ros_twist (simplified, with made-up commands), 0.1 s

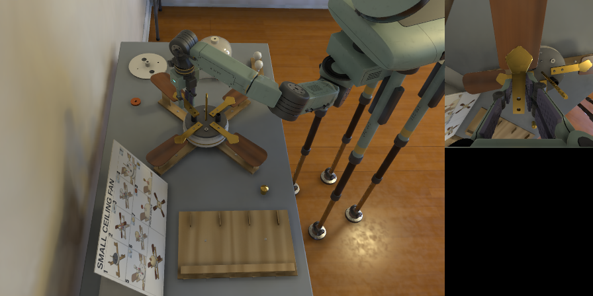R 757 -125 1004, 0 0 -100, -96 -26 0, 23. Base. Camera 1072 824 2042, -27 -54 -79, -92 39 5

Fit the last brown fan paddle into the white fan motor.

twist: {linear: {x: -0.071, y: -0.195, z: -0.186}, angular: {x: 0.00, y: 0.01, z: 0.30}}
gripper: {position: 0.011}
cmd_vel: {linear: {x: 0.000, y: 0.000}, angular: {z: 0.00}}
